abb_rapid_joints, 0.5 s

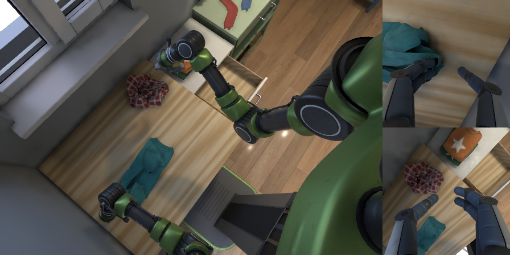R joints 8 8 113 25 -85 125, 571 -262 1052, 19 -17 -97, -68 -73 0, 30, tips 0 -24 146, 12 23 147, -12 23 147. L joints 7 -5 86 -37 -81 -86, 412 317 801, 1 -6 -100, -8 100 -6, 44, tips 0 31 146, 12 -30 147, -12 -30 147. Torso joints 754. Base. Camera 210 106 1918, 15 -24 -96, -79 -61 3
T_ROB_R: MoveAbsJ [7.8,7.7,112.6,24.7,-85.1,125.4], vmax, fine, tool0;
T_ROB_R: g_MoveTo 30.0;
T_ROB_R: Set_thumb [0.0,-23.9,145.6];
T_ROB_R: Set_index [11.5,23.4,147.0];
T_ROB_R: Set_middle [-11.5,23.0,146.9];
T_ROB_L: MoveAbsJ [6.6,-5.2,86.3,-37.1,-81.5,-86.1], vmax, fine, tool0;
T_ROB_L: g_MoveTo 43.5;
T_ROB_L: Set_thumb [0.0,31.1,145.7];
T_ROB_L: Set_index [11.5,-29.5,146.5];
T_ROB_L: Set_middle [-11.5,-29.6,146.8];
Set_torso [753.5];
Set_base [0.0,0.0,0.0];

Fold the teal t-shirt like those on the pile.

T_ROB_R: MoveAbsJ [7.8,7.7,112.6,24.6,-85.2,125.4], vmax, fine, tool0;
T_ROB_R: g_MoveTo 29.9;
T_ROB_R: Set_thumb [0.0,-23.8,145.6];
T_ROB_R: Set_index [11.5,24.0,146.2];
T_ROB_R: Set_middle [-11.5,22.7,146.9];
T_ROB_L: MoveAbsJ [4.4,-7.4,97.5,-40.1,-89.6,-90.2], vmax, fine, tool0;
T_ROB_L: g_MoveTo 70.4;
T_ROB_L: Set_thumb [0.0,44.4,145.6];
T_ROB_L: Set_index [11.5,-43.2,146.4];
T_ROB_L: Set_middle [-11.5,-43.3,146.6];
Set_base [-0.1,0.0,0.0];
